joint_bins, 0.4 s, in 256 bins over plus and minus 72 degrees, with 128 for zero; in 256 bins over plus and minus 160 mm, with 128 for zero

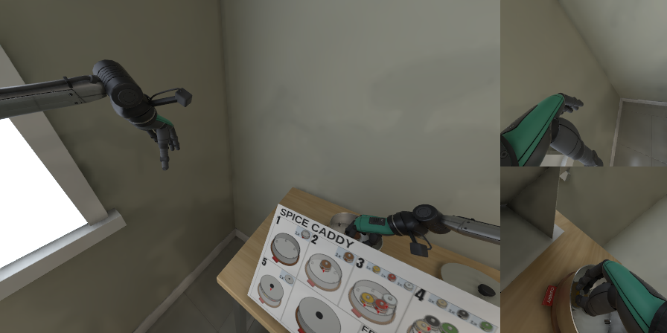R joints 82 91 -112 96 129 -35 -68, 388 -430 935, 3 2 -100, 72 69 3, 5, tips 15 37 124, 24 56 125, 7 58 125, -10 41 61, -21 40 54. L joints 114 45 -99 97 77 -73 55, 553 150 1238, 0 0 -100, -100 0 0, 96, tips 15 12 123, 21 -106 124, 4 -106 125, -13 -107 122, -28 -104 102. Torso joints 382. Base. Camera 97 -13 1464, 84 -13 -52, -15 -99 0

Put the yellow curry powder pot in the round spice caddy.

128 128 128 128 128 128 128 32 128 121 130 128 132 129 128 130 128 128 128 128 128 128 128 128 128 128 128 128 128 128 255 128 128 128 128 128 128 128 128 128 128 128 128 128 128 128 128 128 128 128
